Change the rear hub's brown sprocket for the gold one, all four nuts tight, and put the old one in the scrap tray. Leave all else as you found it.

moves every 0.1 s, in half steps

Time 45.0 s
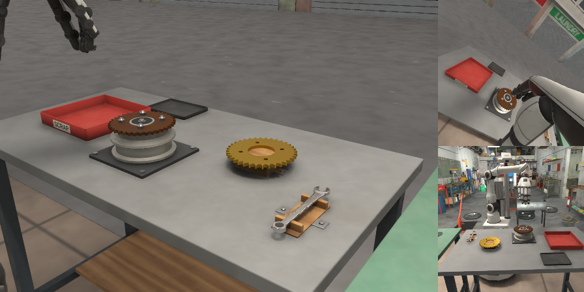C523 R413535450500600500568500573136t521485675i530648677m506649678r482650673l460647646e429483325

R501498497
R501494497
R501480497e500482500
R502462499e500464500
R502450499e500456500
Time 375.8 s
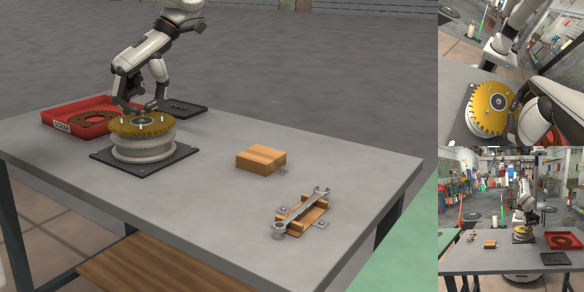C523 R451582491501600500410500456000t524551653i526580656m510564589r485561579l469560572e411498434

R499498498500498500500t500497500i500503500
R499500498500496500500t500495500i499505500m500500501r500500501l500500501
R500500500500484500500t500497500i499505500m500499507r500499502l500499502
R499498498500470500500t501498501i499504500m499499508r500497508l501497507
R497498497500444500500m499499508r500498505l502495507
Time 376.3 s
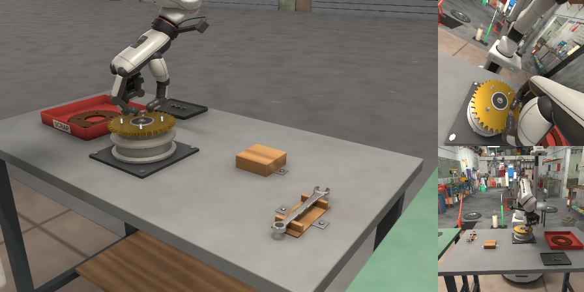C523 R451582491501600500417501445007t524546654i525587656m509563594r485559583l468558575e410498435

R497498497500418500500m499500508r501496506l501498507
R497498497500402500500m500501505r500499507
R496498495497394499500m500500503l500501504
R498498494497394497500m500500503r500501505
R499498496499392498500l501500502
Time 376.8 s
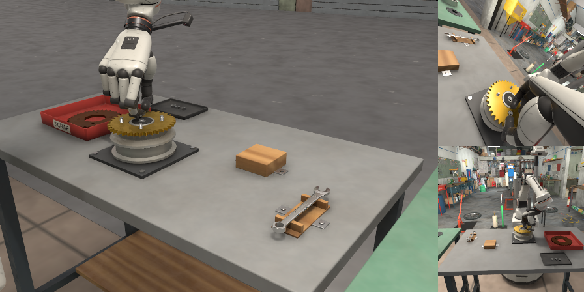C523 R451582490500600501483501402008t524546654i525588657m509563601r486557592l469556583e398492436

R501496496499394498500m500500503l501499501
R501496496499394498500m500500502
R501496496499394498500
R501496496501396497500m500500501
R501496497501396497500
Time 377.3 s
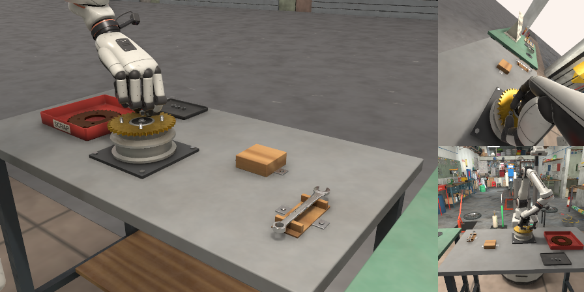C523 R451582489499600500581501441008t524546654i525588656m509562604r486557594l470555584e383477417

R501496497501402497500m500500501
R501496497504404499500
R501498497504404499500
R501496497504412499500
R499496498504428501500
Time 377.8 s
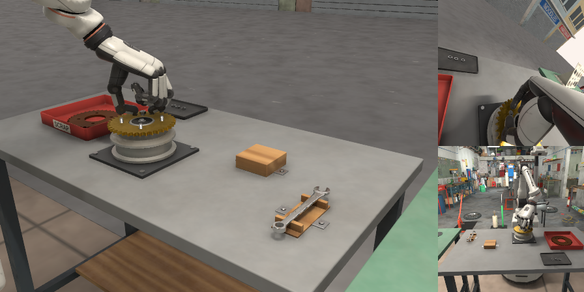C523 R452582490500600499596500527008t524546654i525588656m509562605r486557594l470555584e375471396

R502496499504440501500
R502496499504452499500
R501496497504462499500
R501496497503466501500
R502498499503468501500
